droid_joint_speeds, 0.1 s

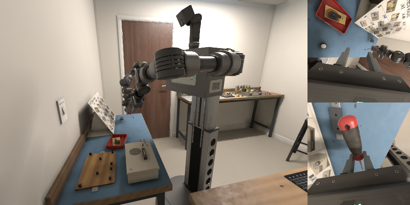R joints 67 85 -101 115 -55 -9 26, 304 -499 86, 2 14 -99, -100 3 -2, 25. L joints 91 4 -103 108 -37 -13 -1, 417 -158 250, 4 -66 -75, -15 -75 65, 52. Torso joints 886. Base. Camera 762 637 518, -52 -81 -27, -84 54 0

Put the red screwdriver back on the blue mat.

[-0.15, 0.15, -0.01, -0.11, 0.20, -0.07, 0.81, 1.00, 0.00, 0.00, 0.00, 0.00, 0.00, 0.00, 0.00, 0.53, 0.000, 0.000, 0.000, 0.00]
